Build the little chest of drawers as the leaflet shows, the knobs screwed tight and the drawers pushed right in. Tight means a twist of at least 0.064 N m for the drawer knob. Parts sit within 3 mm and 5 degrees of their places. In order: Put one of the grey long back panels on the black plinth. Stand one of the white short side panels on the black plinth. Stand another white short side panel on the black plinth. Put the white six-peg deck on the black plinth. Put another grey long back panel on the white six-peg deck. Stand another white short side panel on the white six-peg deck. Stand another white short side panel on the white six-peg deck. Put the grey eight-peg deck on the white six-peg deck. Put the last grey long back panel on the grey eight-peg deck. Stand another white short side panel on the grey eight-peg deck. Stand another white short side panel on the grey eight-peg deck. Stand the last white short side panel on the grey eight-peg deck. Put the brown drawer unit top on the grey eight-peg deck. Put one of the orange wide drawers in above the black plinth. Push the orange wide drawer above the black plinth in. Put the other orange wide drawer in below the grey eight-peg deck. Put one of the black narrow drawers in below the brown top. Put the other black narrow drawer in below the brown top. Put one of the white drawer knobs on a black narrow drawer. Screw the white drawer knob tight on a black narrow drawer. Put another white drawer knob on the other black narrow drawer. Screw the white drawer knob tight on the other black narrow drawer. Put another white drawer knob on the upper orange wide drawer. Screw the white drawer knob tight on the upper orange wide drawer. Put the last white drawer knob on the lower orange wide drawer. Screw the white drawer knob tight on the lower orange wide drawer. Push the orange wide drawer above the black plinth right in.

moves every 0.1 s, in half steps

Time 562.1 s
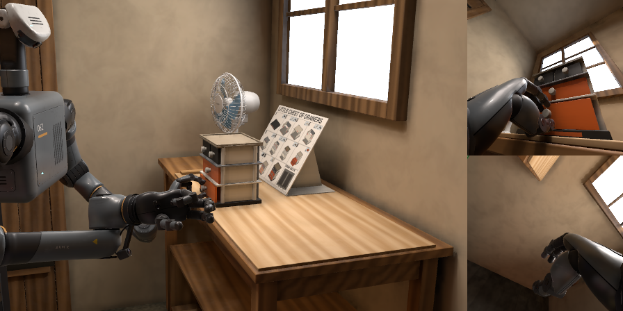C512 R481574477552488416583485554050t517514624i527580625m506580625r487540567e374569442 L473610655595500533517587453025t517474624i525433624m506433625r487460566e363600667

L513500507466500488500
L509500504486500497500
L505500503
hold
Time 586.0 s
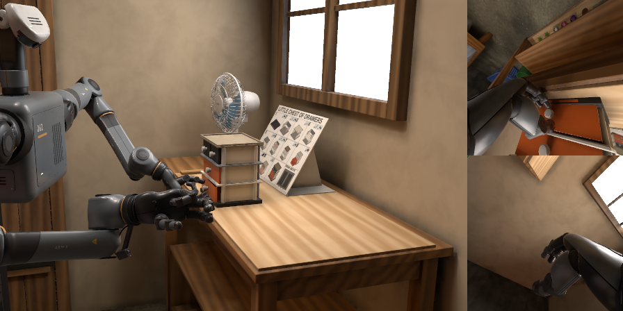C512 R481573477552488416583485554050t517514624i527580625m506580625r487540567e374569442 L474609654595500531481422559033t517475623i525434624m506416626r487460566e370534694

R502500500 L502506502437498478500m500493500e434574504
R502500502 L501502506441498479500m500502500e443564500
L498502510447498480500m500516500e470536497
R503500503e502506500 L500502508439498478500m500519499e502512500
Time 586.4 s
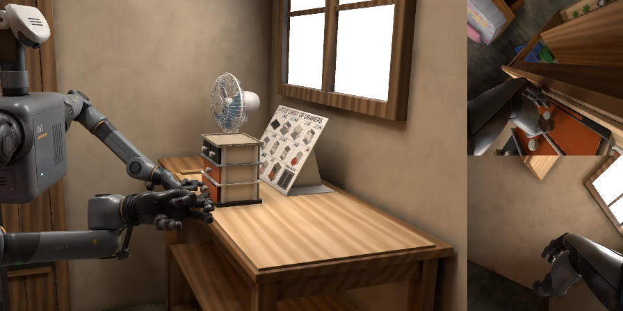C512 R481574477552488415583485553050t517514624i527580625m506580625r487540567e374569442 L474610655595499532471458586030t517474624i525434624m506421627r487460566e361545694

R503500503 L501502504426498475500m500516498e512514501
L502500502416500471500
L500500500405502467500
L498500498395502465500
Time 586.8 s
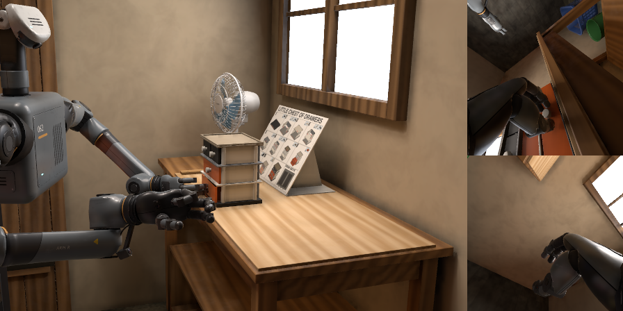C512 R481573477552488416583485554050t517514624i527580625m506580625r487540567e374570442 L474610656595499532469526592024t517474624i525434624m506433625r487460566e361554693

L501500496393500464500
R500500498 L503500497395500465500
R499500496 L501500496395500465500
L500500498393500464500
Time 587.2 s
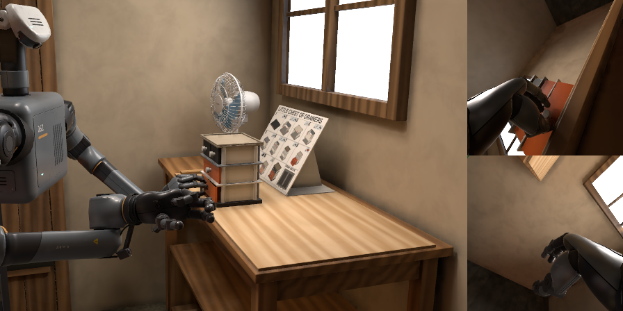C512 R481573477552488416583485554050t517514624i527580625m506580625r487540567e374569442 L473610655595500532486589542024t517474624i525434624m506433625r487460566e360578685

L500498500393498464500
L500498500395498465500
L502500500393498464500
L505500503404498469500
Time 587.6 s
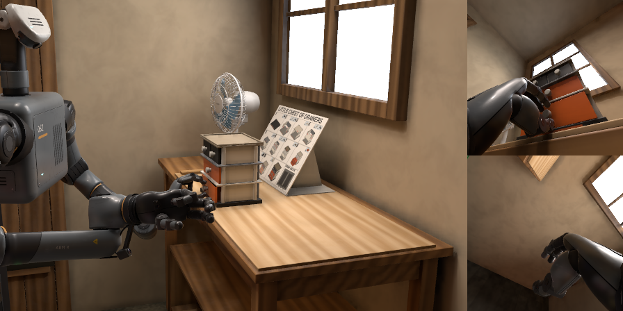C512 R481573477552488416583485554050t517514624i527580625m506580625r487540567e374569442 L473610655595500532512593466024t517473624i525434624m506433625r487460566e361597671

L511500506426498475500
L513500507450500483500
L511500505477500493500
L508500502
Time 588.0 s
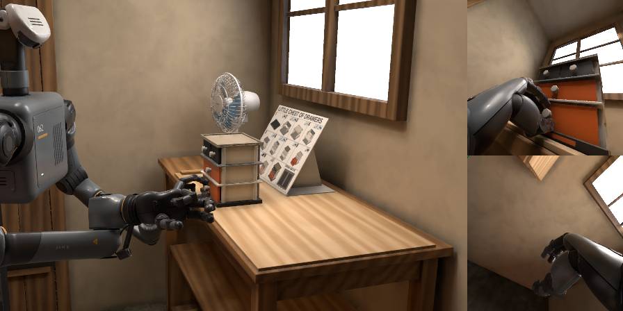C512 R481573477552488416583485554050t517514624i527580625m506580625r487540567e374569442 L476610656595500532521577440024t517474624i525434624m506433625r487460566e363604663

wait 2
Lt500498500i500501500m500502500
Lt500495500i500504500m500505500
Lm500505500
Lt500495500i500504500m500505500
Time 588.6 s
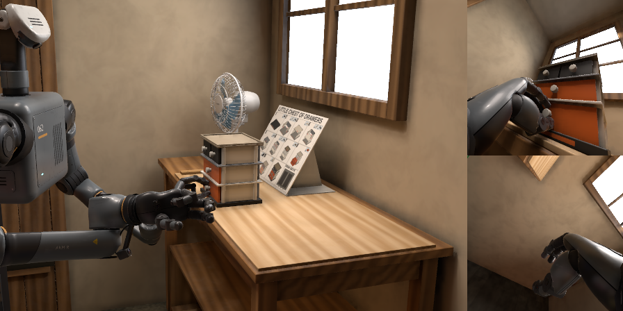C512 R481573477552488416583485554050t517514624i527580625m506580625r487540567e374569442 L476610656595500533520577440017t517470624i525437624m506437625r487460566e363604663

Lt500500499i500504500m500505500
Lt500501500i500504501m500505500
Li500499500m500505500
L500500500t501496499i500500499m500501499
Lt501491498i500502499m500502498r500500498
Lt501491498i500503499r500500497
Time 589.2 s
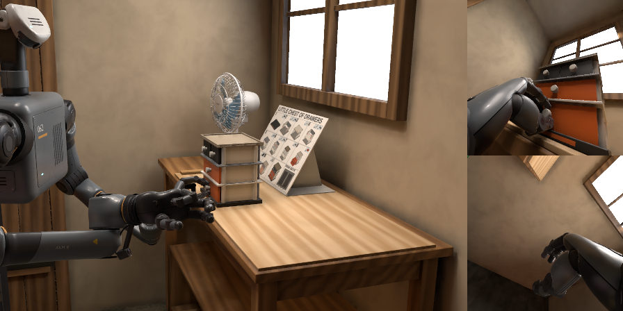C512 R481573477552488416583485554050t517514624i527580625m506580625r487540567e374569442 L476610656595500533520577440013t517469623i525439624m506441625r487460566e363604663

L500500500502500500500t500494499r500500497
L500498500519500506500t501494498i500503499m500503498r500500497
L500500500542500513500r500500497
L500500500571500524500t501493498m500503499r500500497
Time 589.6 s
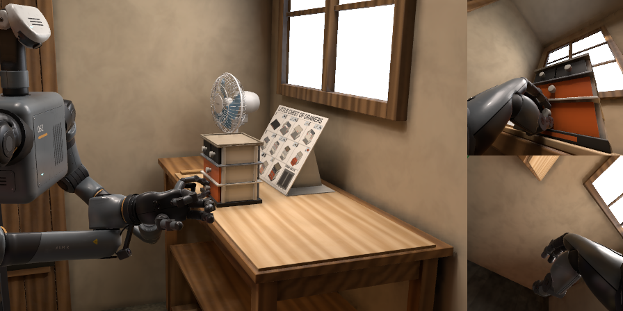C512 R481573477552488416583485554050t517514624i527580625m506580625r487540567e374569442 L476610656595500533516587453012t517469623i525439624m506442624r487459562e363602666

L500500500594500531500r500500497
L500502500603500535500t500493498i500504499
L502502500605500535500t500491498r500499498
L502502500605502535500i500505499m500504499r500499498
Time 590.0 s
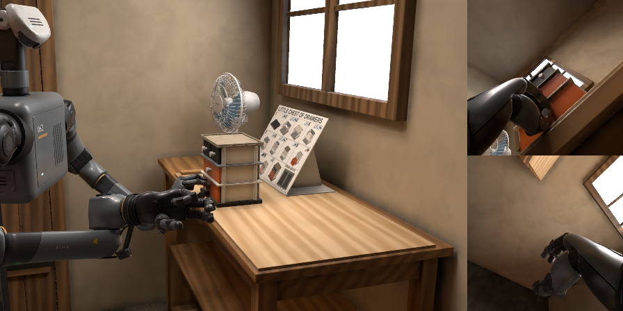C512 R481573477552488416583485554050t517514624i527580625m506580625r487540567e374569442 L476610656594500533492597524011t517468623i525439624m506442624r487459559e363587680

L500502502605502535500t500491498
L500502502605500535500m500504498r500499499
L500502502607500536500r500499499
L500502502606500538500
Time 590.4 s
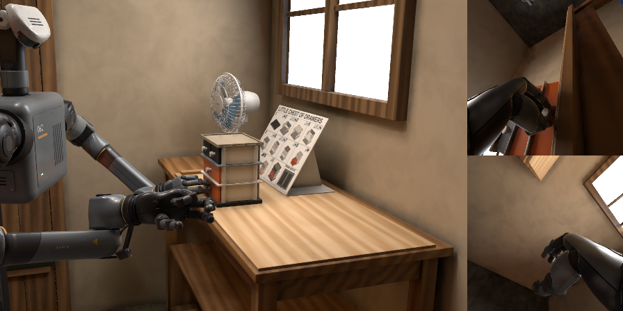C512 R481573477552488416583485554050t517514624i527580625m506580625r487540567e374569442 L477610656595499532472546584011t517467623i525439625m506441624r487458557e363564691

L500502502604500537500
L500504502597500534500
L500504502587500531500
L499504504576500527500e506454499
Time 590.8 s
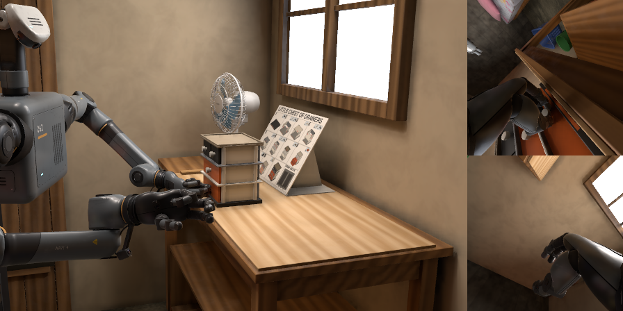C512 R481573477552488416583485553050t517514624i527580625m506580625r487540567e374569442 L477609656595499532469472591011t516467623i525439625m506441624r486458557e365545694

L499502504563500522500
L500502502553500518500
L500502500551500517500
R502500502 L501502504553500518500
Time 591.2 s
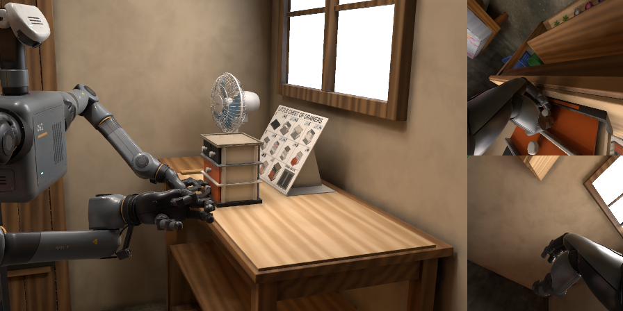C512 R481573477552488416583485554050t517514624i527580625m506580625r487540567e374569442 L477609656595499531476432569011t516468623i525440625m506441624r486458557e367540694

R502500500 L501502504557498519500
L501500504561498520500
L501502506567498523500
L501504506576498525500
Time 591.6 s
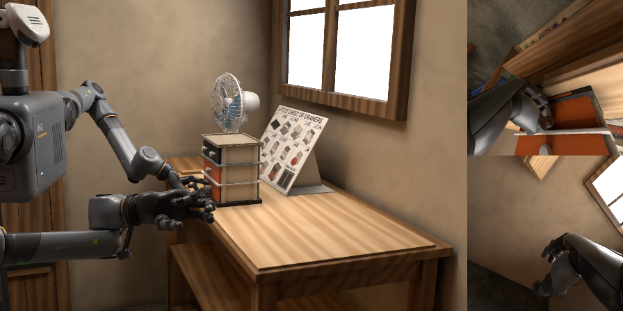C512 R481573477552488416583485553050t517514624i527580625m506580625r487540567e374569442 L477608656595499531489406532010t517468623i525440625m506443624r486458557e374539694

L499508506584498529500i500505498m500501499
R503500505 L495512511578498527500
L497512514563498520500t499493498i499510497m500493503
L497512514537498510500t499493498m500488505
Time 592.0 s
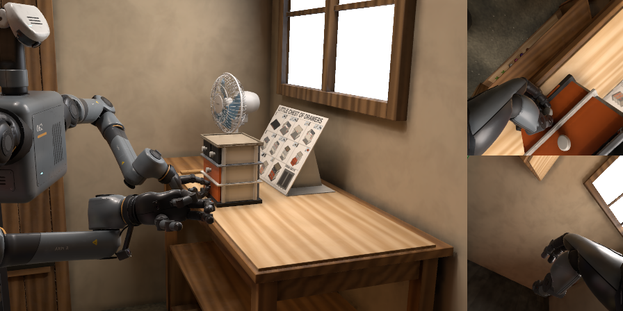C512 R481574476552488415583485553050t517514624i527580625m506580625r487540567e374569442 L477608655595501531506401485005t517466623i525437625m506452621r486458557e382552693

Lt501492498i499507498m500493502
hold
hold
Lt501496499i500504499m500496501
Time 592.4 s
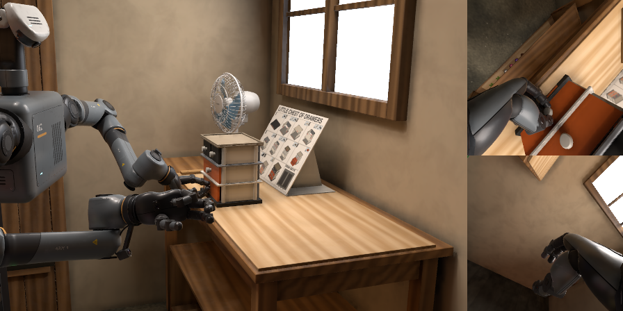C512 R481574477552488416583485553050t517514624i527580625m506580625r487540567e374569442 L477608655595501532509403476005t517466623i525437625m506452621r486458557e383553692

Lt499500500i500501500m500499501
Lt500501500i500499500m500498501
R500500502 L502508511t500501500i500498500m500496501
Lt500502500i500497500m500494502
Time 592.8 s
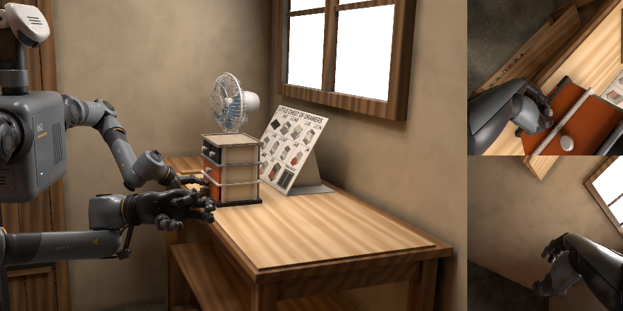C512 R481574477552488416583485554050t517514624i527580625m506580625r487540567e374569442 L476609656595501532510404476006t516468623i525435625m506455620r486458557e383554692

Lt500502500i500497500m500492502
Lt500507500i500496500m500483503r500501504
Lt500505500i500499499m500479503r500502506
Lt500502500m500471505r500502506
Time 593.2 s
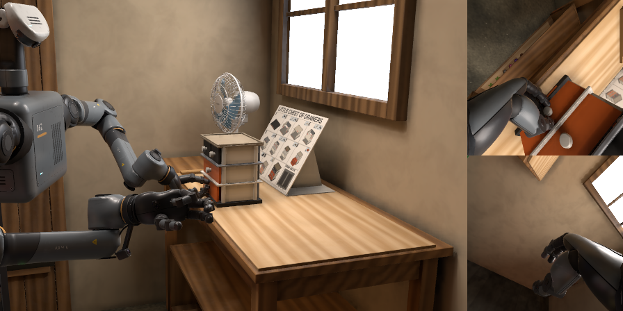C512 R481573477552488416583485554050t517514624i527580625m506580625r487540567e374569442 L477608656595501532509404475012t516471623i525432625m506453619r487458559e383553692

Lt500504501m500469506r500501505
Li500502500m500466505r500500504
Lt500508502m500465505
Lt500510502i500504500m500464504
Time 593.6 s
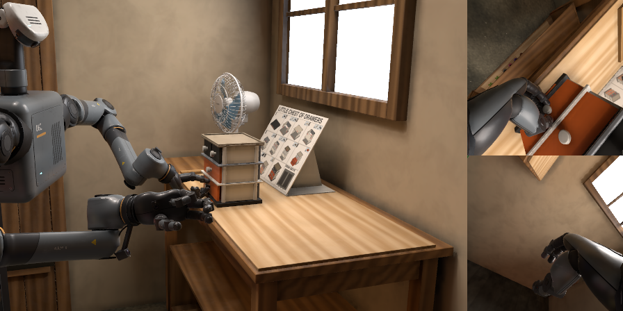C512 R481573476552488416583485554050t517514624i527580625m506580625r487540567e374569442 L477606655595500532509403475014t517467622i526430625m506444621r487460566e383553692

Lt500512502i500505499m500465503r500500501
Lt500512502m500467503
Lt500513502
Lm500469502
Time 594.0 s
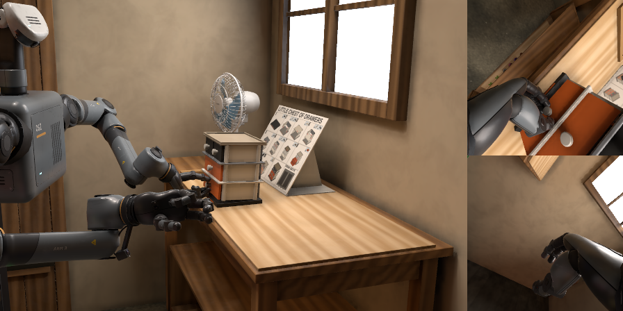C512 R480574476552488416583485553050t517514624i527580625m506580625r487540567e374569442 L477606655595501532509403476019t517471623i525433625m506438624r487460567e383552693

Lt500512502m500470501
L492532510493500494500t499511501
L485532511472498488500
L482532506447498480500m500471500
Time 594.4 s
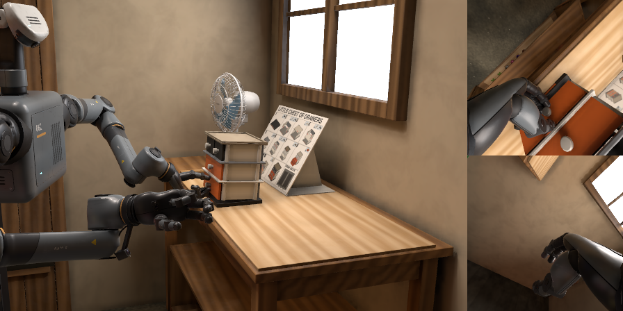C512 R481573477552488416583485554050t517514624i527580625m506580625r487540567e374569442 L477606656595499532505401484023t516475624i525434624m506437624r487460567e381549693

L482530500429500476500
L490524498422500473500t501504500i500499500
R506502499 L501520494424500473500t500495499
L506516491431500477500t500492499m500479501e473492500
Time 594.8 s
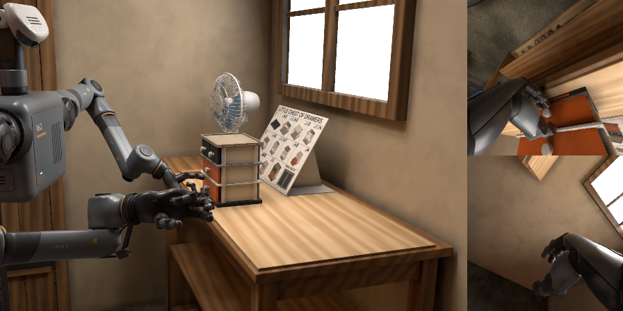C512 R481573477552487416583485554050t517514624i527580625m506580625r487540567e374569442 L473608656595500532487408537034t517480624i525434624m506426624r487460567e372534694

R502502498 L508512493437502478500m500484501e467518503
L504510499440500477500i500499500m500489502e462536504
R502502500 L500506502441500479500m500497501e454548502
R503500503 L497502505441500479500m500508501e457546501
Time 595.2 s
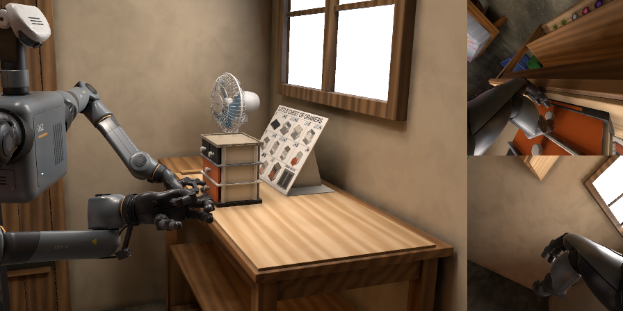C512 R481573476552488416583485553050t517514624i527580625m506580625r487540567e374569442 L475609654595500531476437574035t517474623i525433624m506412626r487460567e366540694

R502500502 L498502508439498478500t500499500m500517499
R502502502 L501502506429498476500m500517499
R502502502 L499502504422500475500
L500500500412502471500m500505499
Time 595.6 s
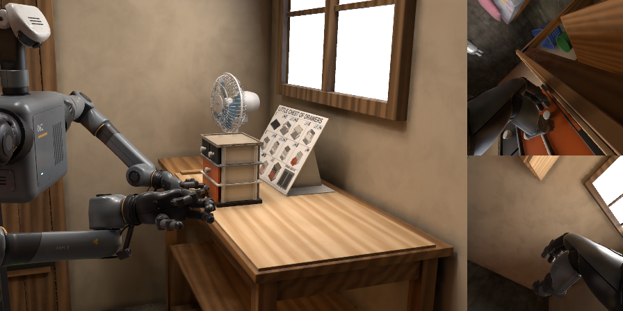C512 R481574477552488416583485553050t517514624i527580625m506580625r487540567e374570442 L474610655595499532468488594025t517474623i525433624m506431625r487460567e362548694

L500500498401502466500
L500500498395500465500
L500500498395500465500
L500500498395500465500
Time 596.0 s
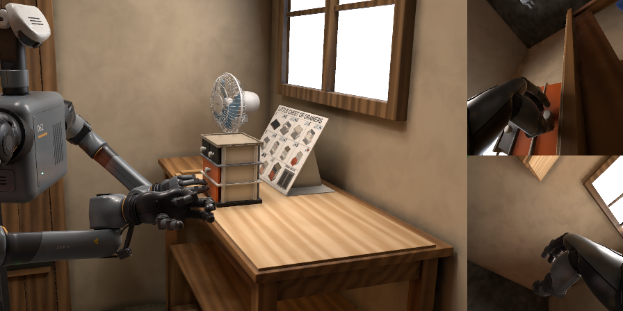C512 R481573477552488416583485554050t517514624i527580625m506580625r487540567e374569442 L474610656595500532475563574024t517473623i525433624m506432624r487460567e361569689

R498500498 L501500496393500464500
L500500498395500465500
L500500500395498465500
L502500500395498465500
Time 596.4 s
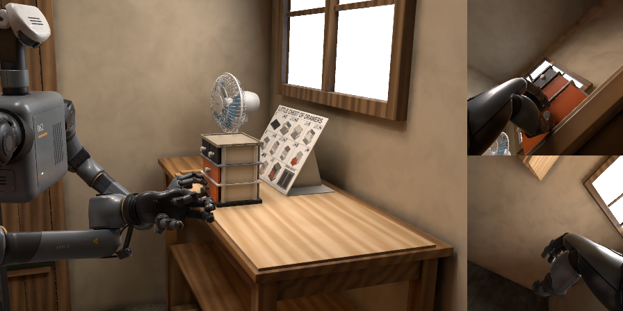C512 R481573477552488416583485554050t517514624i527580625m506580625r487540567e374569442 L473610655595500532498600506024t516473623i525433624m506432624r487460567e361591677

L502500500395498465500
L507500504412498471500
L513500507435500480500
L513500507464500488500
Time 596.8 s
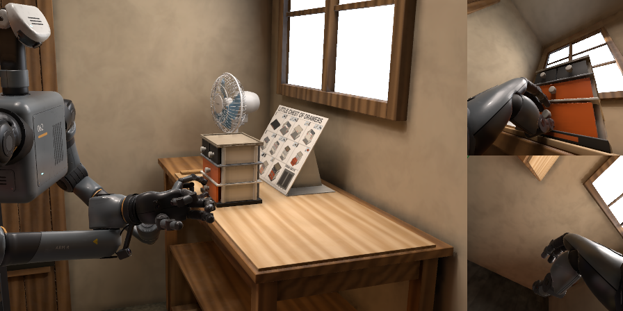C512 R481573477552488416583485554050t517514624i527580625m506580625r487540567e374569442 L475610656595500532519581445024t517473623i525433624m506432624r487460567e363602664

R500500500 L509500504
hold
L504500501500500502500
L502500500
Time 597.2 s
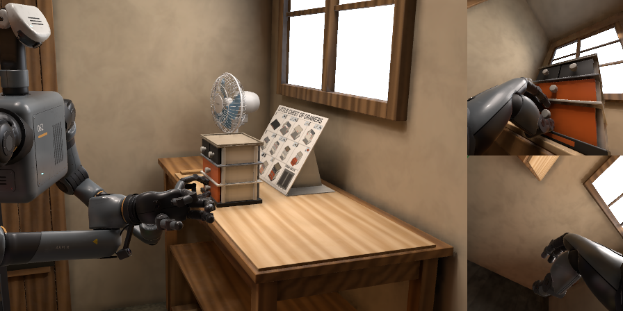C512 R481573477552488416583485554050t517514624i527580625m506580625r487540567e374569442 L476610656594500533521577440024t517473623i525433624m506432624r487460567e364603663

hold
Lm500501500
Lt500496500i500504500m500505500
hold
Lt500496500i500504500m500505500
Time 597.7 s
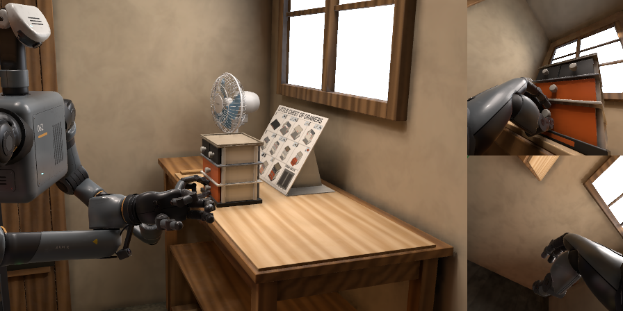C512 R481573477552488416583485554050t517514624i527580625m506580625r487540567e374569442 L476610656595500533520577440018t517471623i525436624m506436624r487460567e363603663

Lt500496500i500504500m500505500
Lt500496500i500504500m500505500
Lt500501500i500504500m500502500
Li500504500m500499500
Lt500497499i500500499m500502499
Lt501491498i500502499m500505498r500500499
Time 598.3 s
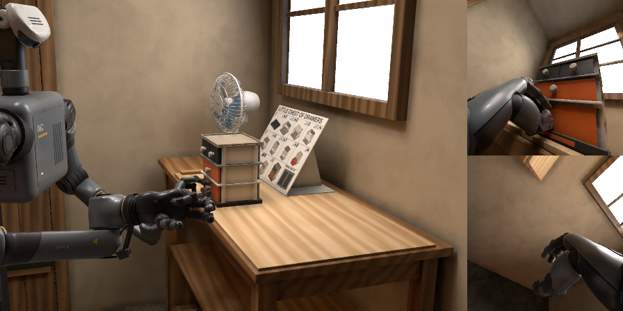C512 R481573477552488416583485554050t517514624i527580625m506580625r487540567e374569442 L476610656594500533520577440013t516469623i525440624m506440625r487460567e363603663

Lt501486496i500505498m500507497r500500497
L500500500515500505500t501488497
L498500500534500512500r500500497
L498500500555500518500r500500497
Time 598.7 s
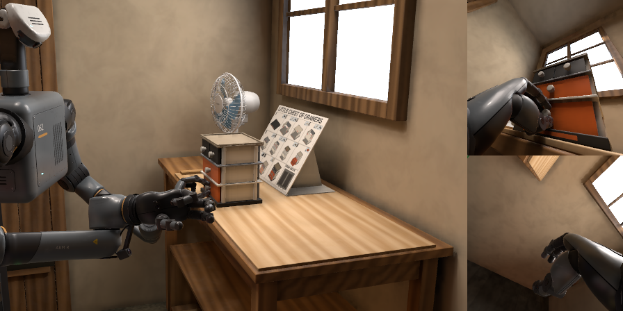C512 R481573477552488416583485554050t517514624i527580625m506580625r487540567e374569442 L476610656594500533517585450011t517468623i525441624m506441624r487460564e364602665

L500500500574500525500r500500497
L500502500586500527500t501488497r500500497
L500502500588500527500t501486496i499506498m500507497r500500497
L500500500588500529500t501485495i499507498m500508497
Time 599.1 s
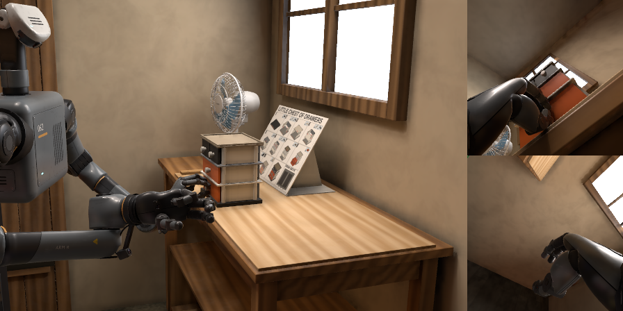C512 R481573477552488416583485554050t517514624i527580625m506580625r487540567e374569442 L476610656594499533495599516010t517467623i525441624m506441624r487460559e364591677

L500500500586502529500t501485495r500499498
L500500500586502529500
L500500500586500529500i499508497r500499499
L500500500588500529500
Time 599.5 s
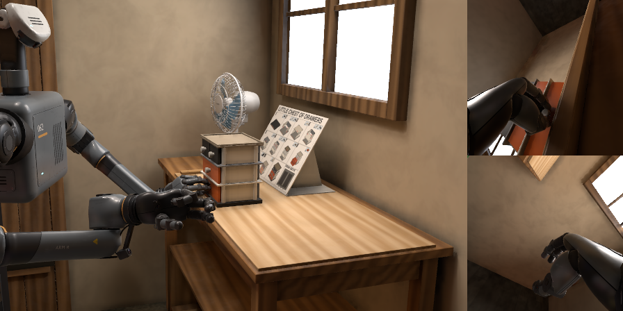C512 R481573477552488416583485554050t517514624i527580625m506580625r487540567e374569442 L477610656595499532476566571010t517467623i525441624m506441625r487458558e363574688

L500500502588500529500r500499499e497410532
L500500502586500529500
L500500502586500529500
L500500502586500529500
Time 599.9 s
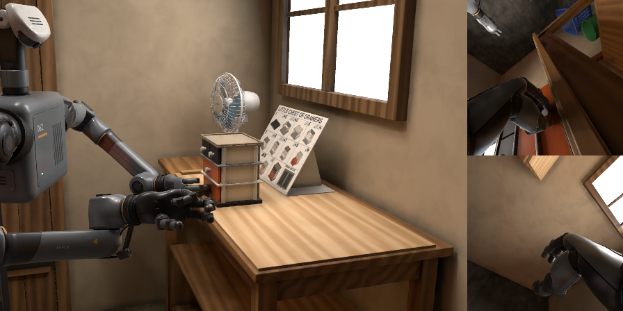C512 R481573477552488416583485554050t517514624i527580625m506580625r487540567e374569442 L477610656595499532468502595010t517467623i525441624m506441625r486458557e363555693

L500500502586500529500
L500500500570502526500
L498502500551502519500
L498502500528500510500
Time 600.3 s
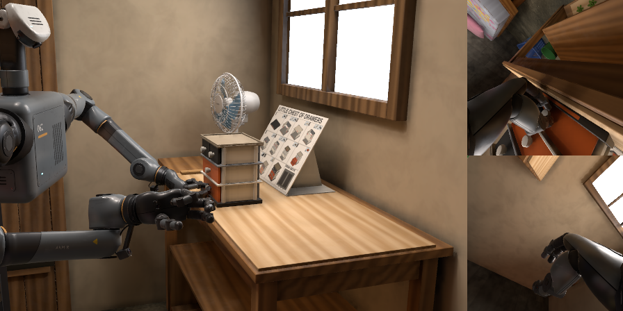C512 R481573477552488416583485554050t517514624i527580625m506580625r487540567e374569442 L477610656595500531472455585010t517467623i525441624m506441625r486458557e363545694

L498502498512500503500
hold
hold
Lt501486496i500505499m500506497
Lt500494499i500502500m500503499
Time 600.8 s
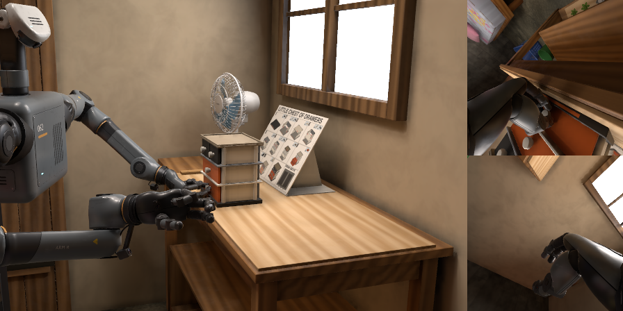C512 R481573477552488416583485554050t517514624i527580625m506580625r487540567e374569442 L477610656595499531472452583010t517468623i525442624m506441625r486458557e363546694

L500500500t500501500i500499500m500499500
hold
Lt500501500i500498500m500498500
Lt500501500i500498500m500498500
Lt500504500i500495500m500495500
L500500500t500505500i500495500m500494500r500501505
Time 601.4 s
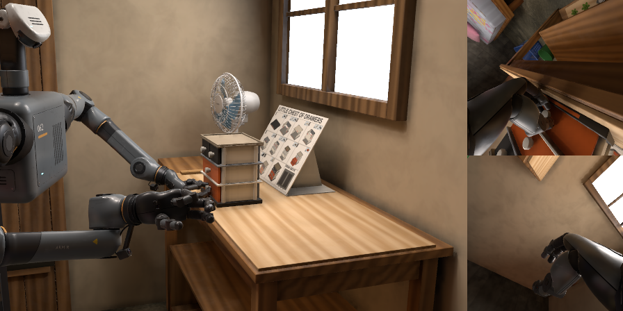C512 R481573477552488416583485554050t517514624i527580625m506580625r487540567e374569442 L477610656595499531472452583017t516471624i525438624m506438625r486458557e363546694

Lt500503500i500495501r500502506
Lr500502507
Lt500499500i500496501r500501505
hold
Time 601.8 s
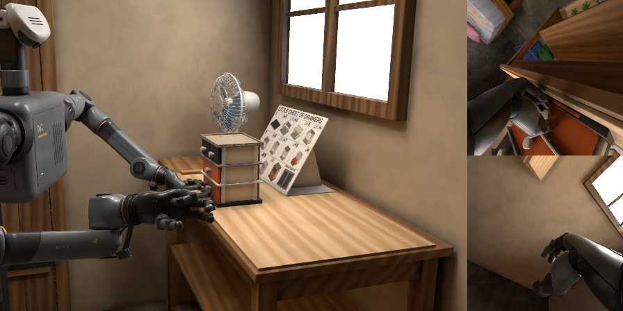C512 R481573477552488416583485554050t517514624i527580625m506580625r487540567e374569442 L477610656595499532472452583024t516474624i525435625m506433625r487460564e363546694

Li500496500r500500502
L494500499488500497500
L489500495473500492500i500495501
L489500495449500483500
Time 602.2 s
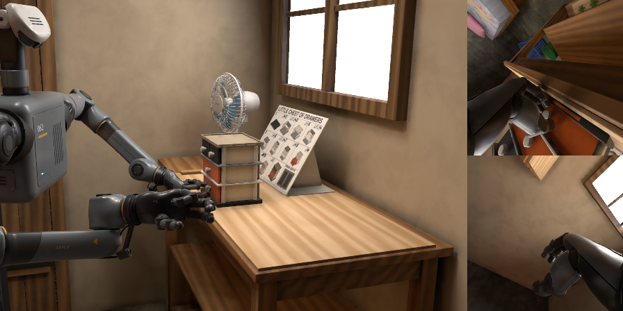C512 R481573477552488416583485554050t517514624i527580625m506580625r487540567e374569442 L476610656595500532471461588025t516474624i525431625m506433625r487460566e363545694

L490500498426500474500i500501500
L495500497412500471500
L498500498408500470500
L500500498406500469500
